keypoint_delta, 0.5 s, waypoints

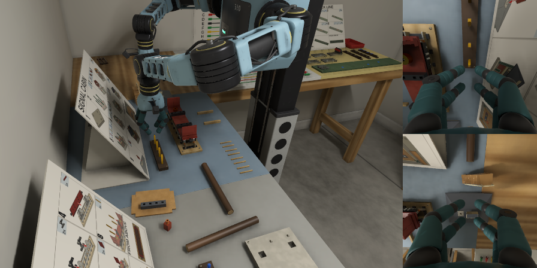R -202 483 1070, 1 100 0, -37 0 93, 15, tips 19 -16 131, 19 16 131, -19 15 131, -19 -16 131. L -143 523 768, 0 100 0, -94 0 -34, 16, tips 19 16 131, 19 -16 131, -19 -16 131, -19 16 131. Base. Camera 588, 3 58 82, 100 -4 0

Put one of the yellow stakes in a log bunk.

R499505502500500497497500505i500500500m500500500r500500500 L501523504497498489506499492t500500500i500500500m500500500r500500500 B500500500
